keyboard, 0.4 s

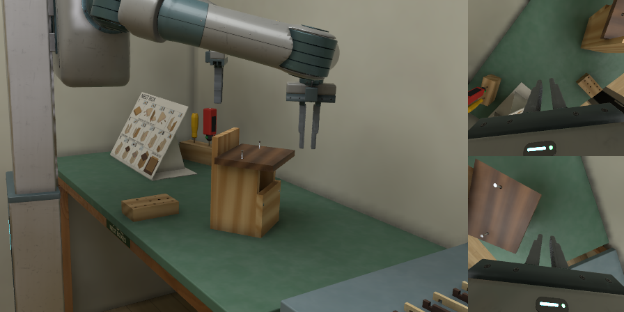R 211 336 1488, 0 100 0, 100 0 -8, 20. L -45 279 1877, -1 100 0, -7 0 -100, 20. Base. Camera 599, 1 25 97, 100 -3 0

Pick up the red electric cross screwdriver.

L> a6 r16 w50 i2 q23 j1 z2
